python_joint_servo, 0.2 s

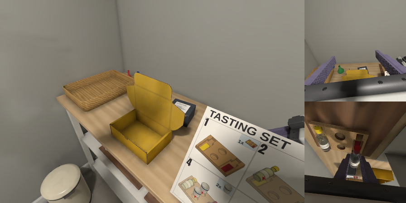R joints 113 81 -125 96 -57 46 129, 516 -369 91, 44 48 -76, -76 65 -2, 32. L joints 99 37 -22 109 -102 96 32, 453 138 592, 77 -57 -27, -59 -81 3, 128. Torso joints 393. Base. Camera 159 1 500, 83 1 -56, 1 -100 0
right.servo_j([1.974, 1.417, -2.185, 1.681, -1.002, 0.801, 2.251])
right.gripper.move(0.032)
left.servo_j([1.734, 0.637, -0.379, 1.908, -1.788, 1.682, 0.561])
left.gripper.move(0.128)
torso.move(0.393)
base.move(0.000, 0.000, 0.000)

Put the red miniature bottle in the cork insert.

right.servo_j([1.863, 1.406, -2.139, 1.665, -0.988, 0.753, 2.232])
right.gripper.move(0.026)
left.servo_j([1.736, 0.637, -0.378, 1.906, -1.787, 1.683, 0.560])
torso.move(0.392)
